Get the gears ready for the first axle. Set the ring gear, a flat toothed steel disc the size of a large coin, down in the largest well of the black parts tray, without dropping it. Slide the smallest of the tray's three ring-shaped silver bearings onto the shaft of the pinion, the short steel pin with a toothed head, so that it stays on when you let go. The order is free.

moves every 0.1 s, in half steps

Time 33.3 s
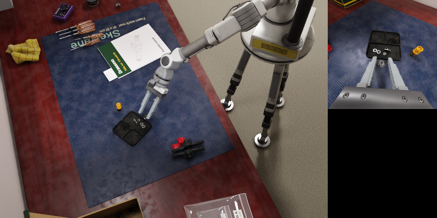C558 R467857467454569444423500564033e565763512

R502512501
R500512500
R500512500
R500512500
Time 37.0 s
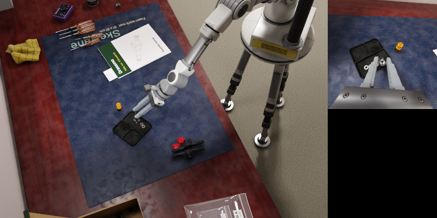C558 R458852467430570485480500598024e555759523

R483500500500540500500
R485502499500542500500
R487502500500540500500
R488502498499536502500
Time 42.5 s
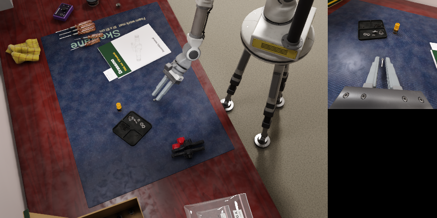C558 R479856489439566457442500582018e545743556

hold
hold
R501504503500504500500
R501508503500506500500
R501512503500508500500
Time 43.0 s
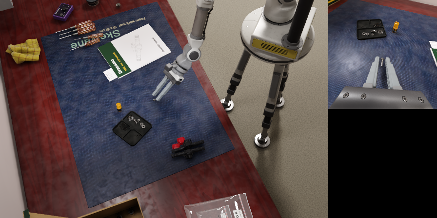C558 R479857489438566458444500583018e545744555

R501512503500508500500
R502512501
R500512500
R500508500
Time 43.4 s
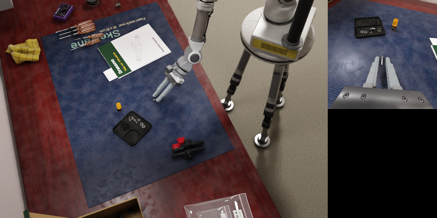C558 R479859490436566460447500585018e545745553

hold
hold
R500500500500500500482
hold
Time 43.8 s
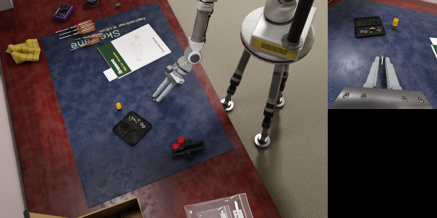C558 R479860490436566460447500585010e544746553

hold
hold
hold
hold
R500494500
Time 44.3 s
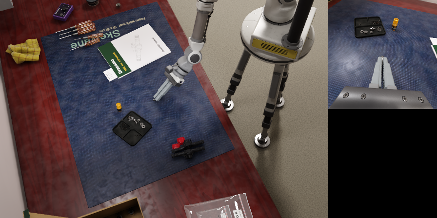C558 R479860490436566460447500585004e544745553

R505488504
R517486511
R527490518
R527494518
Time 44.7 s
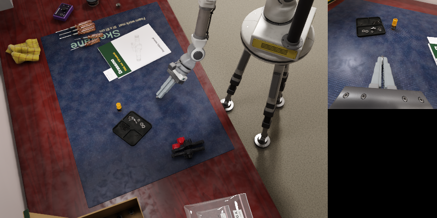C558 R483857492436566460447500585004e546743555

R521496514502498501500
R511498506514486509500
R504500501530470517500
R500502500549450530500
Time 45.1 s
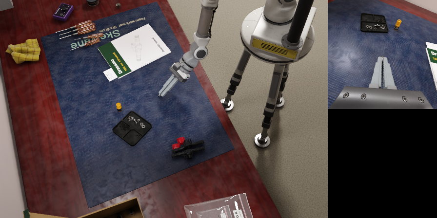C558 R485857493437566461437484576004e548740554

R500500500562436539500e532488446
R500500500569426544500
R500500500571426545500
R499500502571426545500e538496441
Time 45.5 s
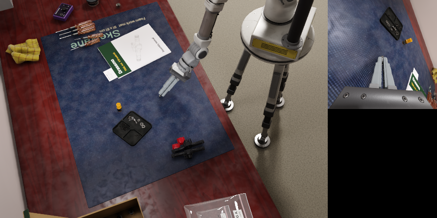C558 R485857493436566460424438519004e554739544

R501500498573426545500
R500498500571426545500
R500500500571426545500
R499500502571426545500e539510444
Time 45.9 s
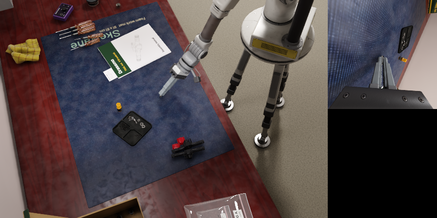C558 R485857493437566460448425458004e561739533

R501500498571426545500
R500500500573426545500
R500502500571426545500
R500500500571426545500e544528442
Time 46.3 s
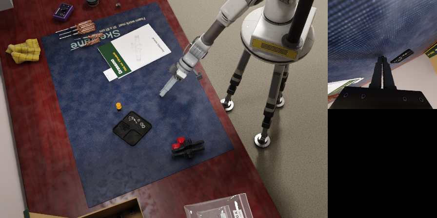C558 R485857493437567460512458410004e569742522

R500500500567430543500
R501500498557440537500
R500500500541456528500
R499500502524476515500
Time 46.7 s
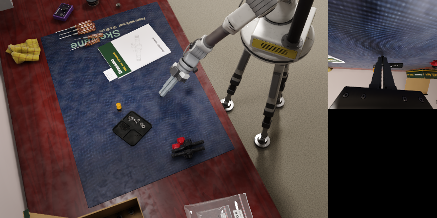C558 R485857493437566460552498414004e576747513

hold
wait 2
R500502500
R500506500
R500508500
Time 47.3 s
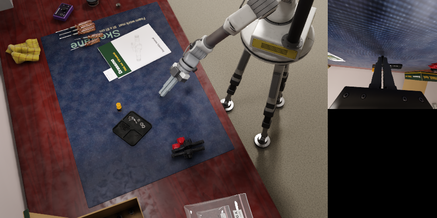C558 R485857493436566461553500415004e577748512

R500510500
R500510500
R500500500
hold
